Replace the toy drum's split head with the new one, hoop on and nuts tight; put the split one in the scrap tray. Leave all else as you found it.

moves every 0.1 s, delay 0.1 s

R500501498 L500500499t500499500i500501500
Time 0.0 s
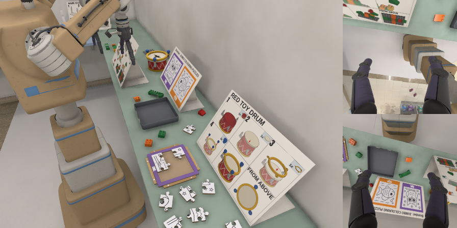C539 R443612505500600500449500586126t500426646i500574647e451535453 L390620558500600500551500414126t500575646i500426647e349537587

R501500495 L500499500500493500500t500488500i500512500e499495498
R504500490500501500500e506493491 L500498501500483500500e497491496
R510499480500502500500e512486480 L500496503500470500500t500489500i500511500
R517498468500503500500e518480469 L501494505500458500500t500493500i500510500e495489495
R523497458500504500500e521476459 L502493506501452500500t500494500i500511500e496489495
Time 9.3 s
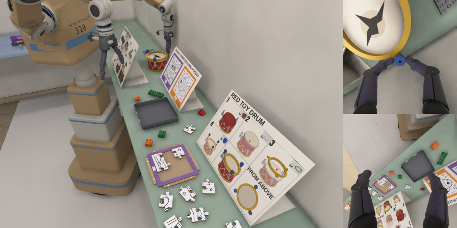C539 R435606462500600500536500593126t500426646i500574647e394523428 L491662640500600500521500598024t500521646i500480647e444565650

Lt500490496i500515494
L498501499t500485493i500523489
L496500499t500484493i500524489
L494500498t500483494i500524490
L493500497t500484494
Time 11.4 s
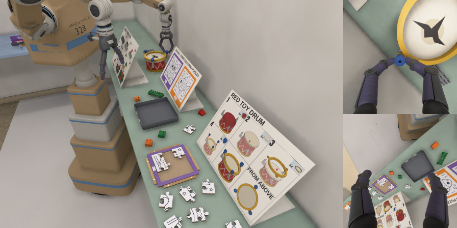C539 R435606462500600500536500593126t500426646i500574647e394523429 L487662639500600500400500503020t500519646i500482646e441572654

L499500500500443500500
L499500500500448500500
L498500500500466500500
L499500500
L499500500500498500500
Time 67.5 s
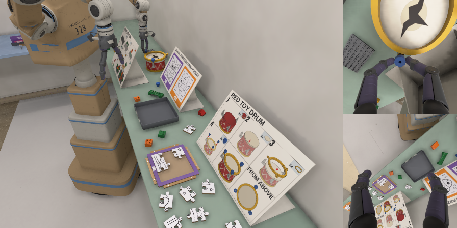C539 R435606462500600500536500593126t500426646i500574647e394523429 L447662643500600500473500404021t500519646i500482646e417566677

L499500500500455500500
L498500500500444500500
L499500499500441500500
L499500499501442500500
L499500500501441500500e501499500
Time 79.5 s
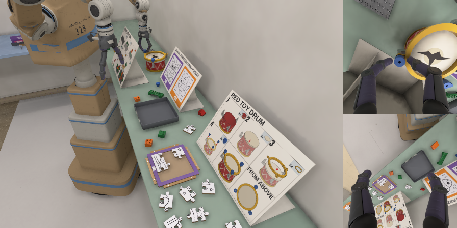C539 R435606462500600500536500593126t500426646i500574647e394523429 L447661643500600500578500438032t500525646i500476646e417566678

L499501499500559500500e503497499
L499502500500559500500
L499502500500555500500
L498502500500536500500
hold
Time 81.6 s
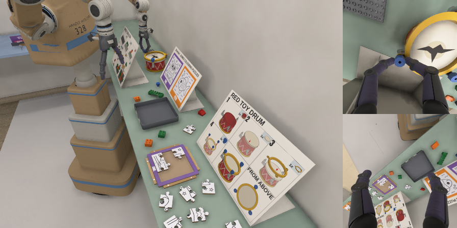C539 R435606462500600500536500593126t500426646i500574647e394523429 L447661643500600500586500448020t500518645i500482646e416567678

L499501500500441500500
L499500499500442500500
L499500499500442500500
L499500499500441500500
L499501500500441500500
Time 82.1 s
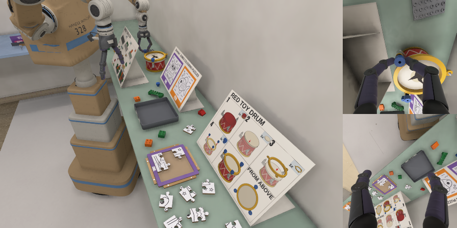C539 R435606462500600500536500593126t500426646i500574647e394523429 L447661643500600500587500549019t500518645i500482646e416567678

L499500500500440500500e501498500
L500500500500440500500
L500500500500441500500
L499501500500442500500
L499501500500441500500
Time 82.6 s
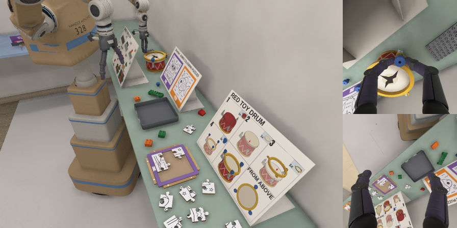C539 R435606462500600500536500593126t500426646i500574647e394523429 L447661643500600500511500599019t500518645i500482646e416567678

L499500500500442500500
L499500500500441500500e501498500
L499500500500441500500
L499500499500441500500
L499500500500441500500
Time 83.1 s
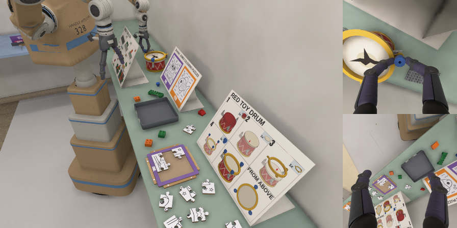C539 R435606462500600500536500593126t500426646i500574647e394523429 L447661643500600500419500558019t500518645i500482646e416567678

L499500500500445500500
L499498500500465500500
L498497500
hold
L499500499
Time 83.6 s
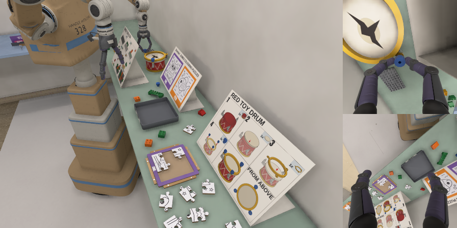C539 R435606462500600500536500593126t500426646i500574647e394523429 L446660643500600500401500487019t500518645i500482646e415568678

hold
hold
L499495500
L499488500
L500476497500503500500
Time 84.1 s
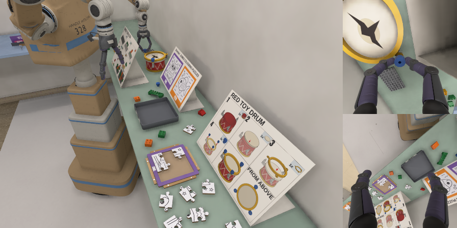C539 R435606462500600500536500593126t500426646i500574647e394523429 L447660643500600500401500488019t500518645i500482646e415568678

Re500500500 L502467490500509500500e504486498
L507465476500524500500e518478489
L512470462500538500500e533469476
L514480453501548500500e541467466
L515488449501552500500e542470459
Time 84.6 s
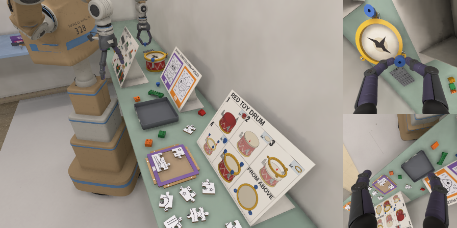C539 R435606462500600500536500593126t500426646i500574647e394523429 L450644633500600499402501520019t500518645i500482646e421559674

L516494447500554501500e540478455
L516498447499554501500e535486453
L516501447499555500500e531492451
L516502447499555500500e527494450
L516505447499555500500e523498450
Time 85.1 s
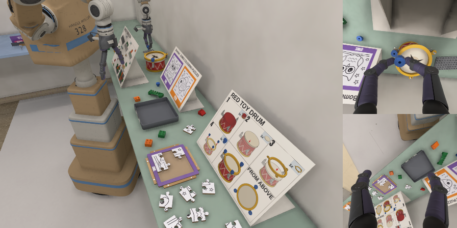C539 R435606462500600500536500593126t500426646i500574647e394523429 L458641606500600501461499592019t500518645i500482646e441548650

L515511448499554499500e519504449
L514522451499550499500e516512450
L513534457499544499500
L509547471500531499500
L505556484500518499500
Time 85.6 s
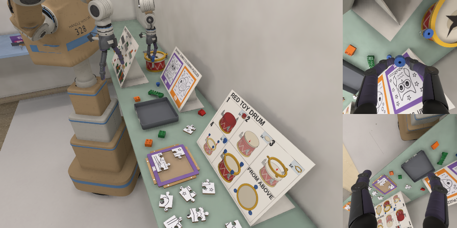C539 R435606462500600500536500593126t500426646i500574647e394524429 L467652578499600500556500583019t500518645i500482646e452556619

L501559495499507499500
L500558500499502499500
L499551502
L499540502
L499527502
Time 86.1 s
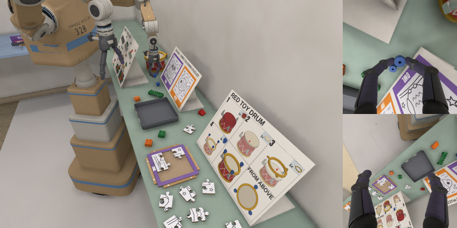C539 R435606462500600500536500593126t500426646i500574647e394524429 L468678575499600500565501576019t500518645i500482646e453573613

L500516503
L500508502
L499503501
hold
hold
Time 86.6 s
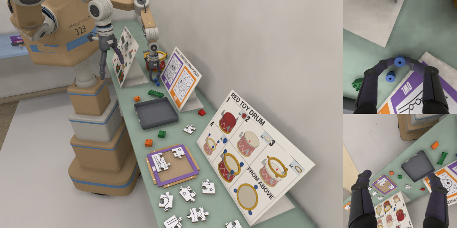C539 R435606462500600500536500593126t500426646i500574647e394524429 L468686575500600500564500577019t500518645i500482646e452578612

Lt500491497i500514495
Lt500497499i500505499
L499502501500499500500t500501500i500499500
L499501501t500503500i500497500
L499496501t500504500i500495500
L499488501
L499477501
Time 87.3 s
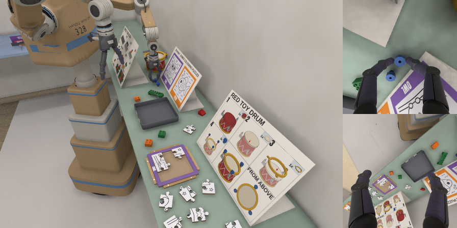C539 R435606462500600500536500593126t500426646i500574647e394524429 L468683575500600500564500577028t500523646i500478646e452577612

L499468502500504500500t500502500i500498500
L498464508500519500500
L498465513500536500500
L497473517500546500500
L496479518501551500500e498478516
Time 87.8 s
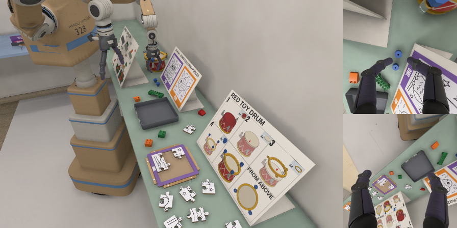C539 R435606462500600500536500593126t500426646i500574647e394524429 L468667579501600499586500551032t500524646i500476646e453565618

L496484519501554501500e497487517
L496487519500555501500e496489519
L496490519500554500500e496492520
L496490519500553500500e496492517
L496492519501553500500e495494519
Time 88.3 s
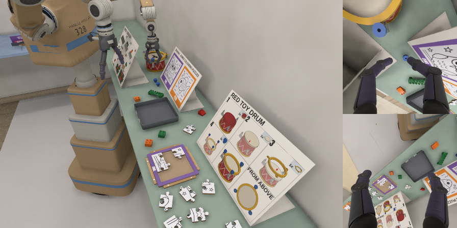C539 R435606462500600500536500593126t500426646i500574647e394523429 L466659590500600500586500449032t500524646i500476646e451556630

L497493519500554500500e494495519
L496492518500554500500e494497519
L496491518500554500500e494495517
L496493519501553500500e493495518
L496493518500553500500e492495518
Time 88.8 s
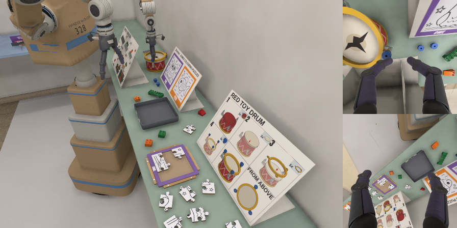C539 R435606462500600500536500593126t500426646i500574647e394523429 L465655598500600500516500401032t500524646i500476646e448555638

L497493518500551500500e492494516
L497494516500546500500e493499515
L497500511501531500500e496504510
L498505505501515500500
L499505501500505500500
